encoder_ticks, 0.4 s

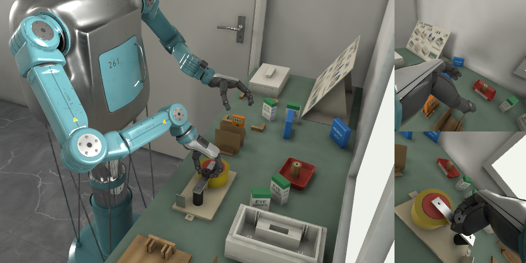R joints 45 26 -77 104 13 -74 68, 438 -52 88, 0 0 -100, 99 17 0, 22, tips 15 27 124, 24 64 125, 6 66 125. L joints 2 47 -36 130 -19 -63 134, 443 222 193, 65 -50 -58, -61 -79 0, 79, tips 15 0 125, 21 -94 126, 4 -94 126. Torso joints 426. Base. Camera 773 -898 846, -33 76 -56, 91 41 2
2565,2338,1175,3227,2199,1202,2819,22,15,27,124,24,64,125,6,66,125,2070,2584,1642,3529,1827,1326,3577,79,15,0,125,21,-94,126,4,-94,126,426,0,0,2048

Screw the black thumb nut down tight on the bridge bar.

2496,2136,1268,3084,2042,838,3177,8,17,49,118,22,52,122,6,54,121,2070,2584,1641,3531,1826,1323,3576,79,15,0,125,21,-94,126,4,-94,126,425,0,0,2048
